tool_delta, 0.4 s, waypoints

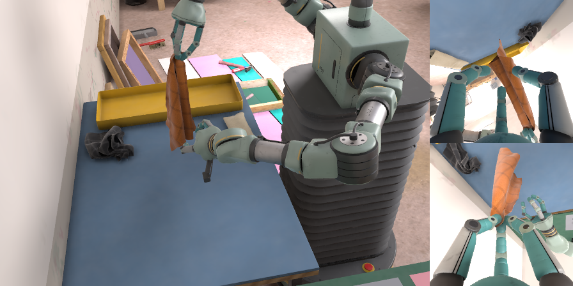R -129 558 1113, -32 91 -26, 64 0 -77, 0, tips 0 -9 148, 4 7 149, -5 3 148. L -93 769 977, -42 51 75, -87 0 -49, 45, tips 0 30 146, 26 -15 147, -26 -15 147. Base. Camera 961, -3 62 78, 100 5 0

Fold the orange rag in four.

R500500500513499528517t500518489i478483482m522488484 L496493508490498495501t500500500i500499499m500500500 B500500500
